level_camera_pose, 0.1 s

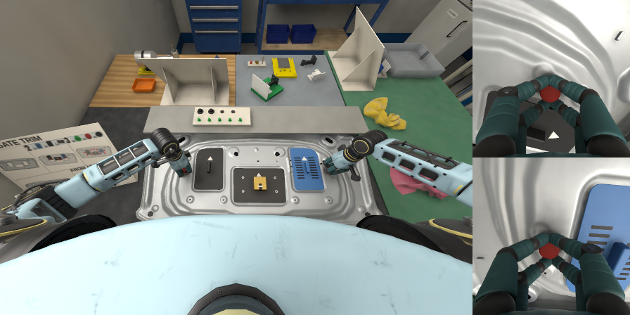R 412 642 252, 0 100 0, -100 0 -9, 0, tips 19 -9 128, 19 4 129, -19 6 130, -19 -5 130. L -225 643 256, -1 100 0, -40 0 92, 0, tips 19 3 129, 19 -9 129, -19 -7 130, -19 5 130. Base. Head 0 64. Camera 635, 0 90 43, 100 0 0
R603660313500600500400500491000t500500500i500500500m500500500r500500500 L444661314499600500460500592000t500500500i500500500m500500500r500500500 B500500500 E500500

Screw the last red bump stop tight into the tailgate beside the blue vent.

R603660312499600499414500551000t499507497i500487492m500482491r500516491 L443661314499600500520500598000t499491496i500514493m500516492r500484492
